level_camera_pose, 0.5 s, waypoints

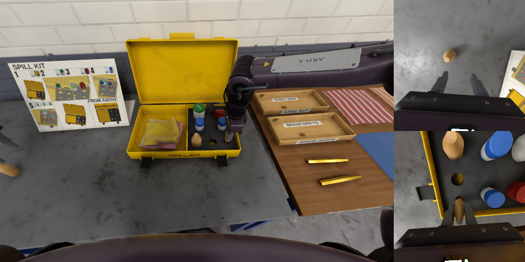R 131 495 372, 0 100 0, -1 0 100, 22. L -683 476 276, 0 100 0, -2 0 100, 53. Base. Head 0 52. Camera 580, 0 79 62, 100 0 0
R533624343500600500499500600022 L329619319500600500498500600053 B500500500 E500500

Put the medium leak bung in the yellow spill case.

R533624343500600500499500600017 L323619315500600500498500600053
